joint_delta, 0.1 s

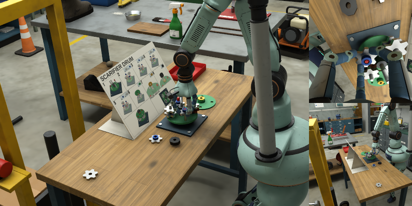R joints -10 6 138 -2 29 58, 292 54 94, 0 0 -100, 69 -72 -1, 34, tips 0 -17 146, 26 14 146, -25 15 146. Torso joints 278. Base. Camera -364 1314 975, 47 -73 -50, -86 -51 -7

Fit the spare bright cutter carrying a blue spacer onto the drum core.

R500531508496460504485t500516491i476487488m524486487
